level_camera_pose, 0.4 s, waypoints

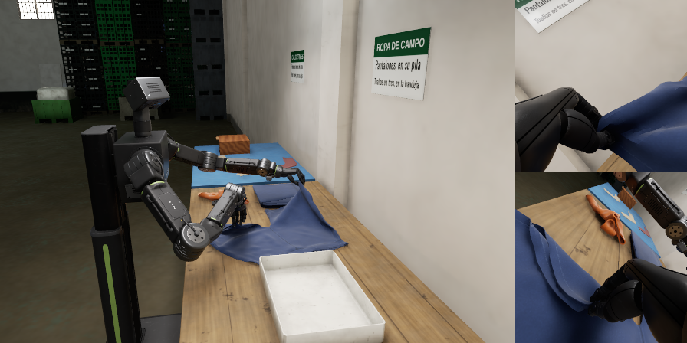R -103 619 1382, 0 100 6, 2 -6 100, 0, tips 13 31 106, 18 43 106, 4 43 106, -11 38 102, -24 40 91. L 208 548 1675, 63 76 -12, -75 65 15, 0, tips 14 -30 105, 18 -42 105, 4 -42 106, -10 -39 102, -23 -40 91. Base. Camera 1470, 0 28 96, 100 1 0
R474655596500600506502494600000t500500500i500500500m500500500r500500500l500500500 L552637669563576488425565515000t500500500i500500500m500500500r500500500l500500500 B500500500

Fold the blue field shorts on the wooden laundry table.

R476650604500599512502488599000t504536480i498479489m500489494l500501500 Lt504466481i497521490m500510494
